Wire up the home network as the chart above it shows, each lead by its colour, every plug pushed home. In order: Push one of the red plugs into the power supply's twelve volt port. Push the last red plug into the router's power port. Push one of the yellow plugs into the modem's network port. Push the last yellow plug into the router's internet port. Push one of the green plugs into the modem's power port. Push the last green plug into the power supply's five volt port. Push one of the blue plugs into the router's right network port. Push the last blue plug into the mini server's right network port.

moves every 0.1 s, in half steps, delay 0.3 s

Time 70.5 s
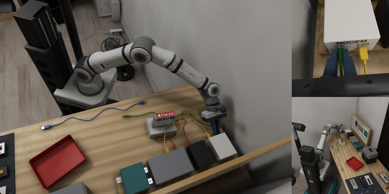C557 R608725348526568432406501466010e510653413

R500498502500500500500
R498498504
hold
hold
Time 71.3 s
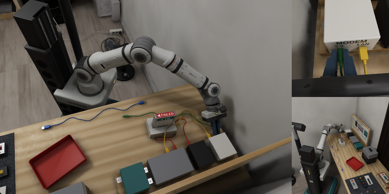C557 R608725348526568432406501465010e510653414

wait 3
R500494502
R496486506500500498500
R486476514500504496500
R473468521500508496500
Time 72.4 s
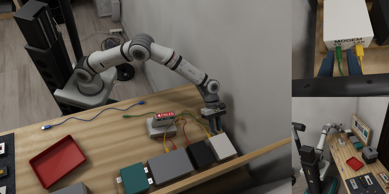C557 R605721350525568431405502468023e507649415

R386488548500550504500
R380494550500552506500
R378500546500554506500
R376504544500554504500
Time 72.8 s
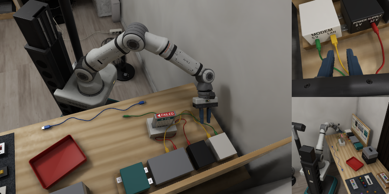C557 R588715359508568427400502491023e500640421

R377506538502554504500
R373506532502554504500
R371506522500556504500
R371508516500556502500
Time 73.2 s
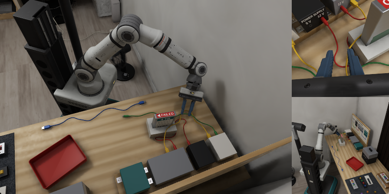C557 R564714369480567429404500527026e493635426

R374508510500556502500
R374510504502558500500
R376514498502558500500
R380518494500556500500
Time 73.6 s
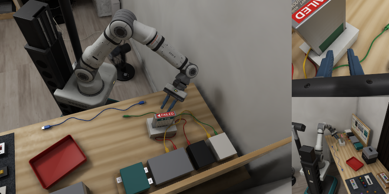C557 R538716374454567442421499561026e486630425

R396520495500550498500
R416522497500544498500
R442518498500532498500
R466516497500520498500
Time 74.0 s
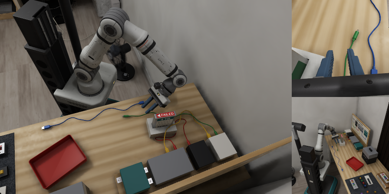C557 R512718374435567464451499587026e478626421

R484508497500510498500
hold
hold
hold
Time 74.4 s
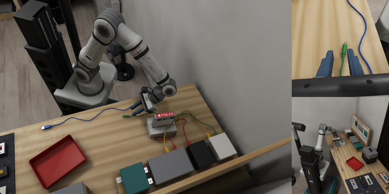C557 R499722374430568480472500596026e474625417

R496508500
R492516500
R486526500
R480532499500502500500
R478536499
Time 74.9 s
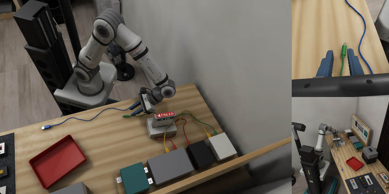C557 R498723373430569481474500597026e474625417

R478536499
R482532499
R486524500
R490516500
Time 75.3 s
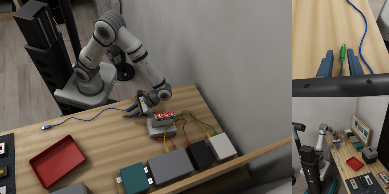C557 R495729373429568482475500597026e475626415

R494510498
hold
R496508498500500500474
hold
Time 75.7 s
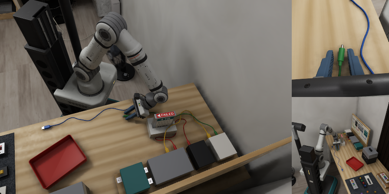C557 R492734373430569481475500597026e477627414

hold
hold
hold
hold
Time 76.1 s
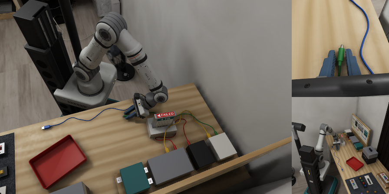C557 R492734373429568482475500597015e477627414

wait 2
R500498498500498500500
R506488500500496500500
R520472503498488500500
R538460507498478498500
R562454512496466498500
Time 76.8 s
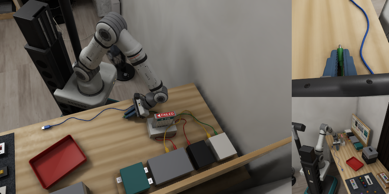C557 R492734373429568481475500597010e477627414

R579452517496456498500
R599456523496452498500
R609460528496450496500
R613466530496450494500
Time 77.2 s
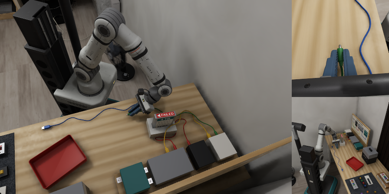C557 R499727374434569470461502592010e475625419

R615468530496448494500
R617472526496448494500
R619476520496448494500
R618482502496446496500
